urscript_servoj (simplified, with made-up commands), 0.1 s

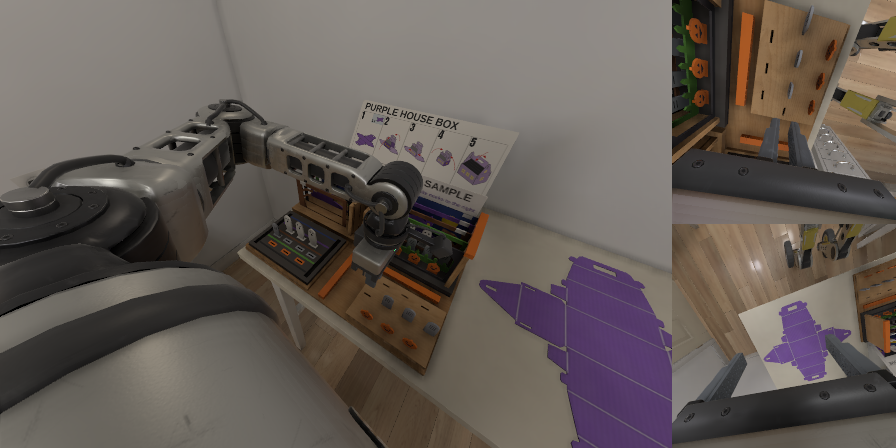R joints -8 131 35 99 -45 103 -150, 342 -316 427, 0 0 -100, 0 100 0, 110. L joints 79 51 -91 129 -101 88 -5, 326 164 97, 0 0 -100, -99 -12 0, 14. Torso joints 427. Base. Head 43 45. Camera 100 55 482, 52 48 -71, 68 -73 0
right: servoj([-0.1320, 2.2804, 0.6046, 1.7239, -0.7907, 1.7892, -2.6257])
right: rq_move(0)
left: servoj([1.3845, 0.8918, -1.5803, 2.2527, -1.7550, 1.5281, -0.0843])
left: rq_move(223)
set_torso([0.427])
set_base([0.000, 0.000, 0.0000])
set_head([0.7520, 0.7845])

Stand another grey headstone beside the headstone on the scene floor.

right: servoj([-0.1316, 2.2799, 0.6046, 1.7248, -0.7902, 1.7889, -2.6251])
left: servoj([1.3878, 0.7660, -1.6036, 2.2052, -1.7676, 1.5193, -0.0033])
